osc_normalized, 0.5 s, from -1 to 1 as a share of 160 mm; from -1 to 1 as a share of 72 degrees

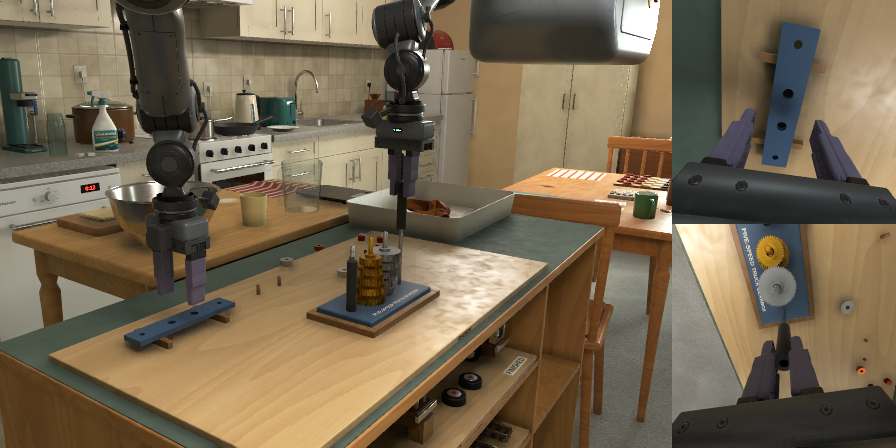R 283 -85 215, 0 0 -100, 100 -2 0, 17. L 489 263 78, 0 0 -100, -100 2 0, 62. Base. Camera -235 882 425, 55 -80 -25, -82 -57 1

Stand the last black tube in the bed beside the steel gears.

[0.001, 0.001, -0.311, 0.000, 0.000, 0.000, 0.85, 0.001, 0.000, -0.053, 0.000, 0.000, 0.000, -0.32, 0.000, 0.000, 0.000]
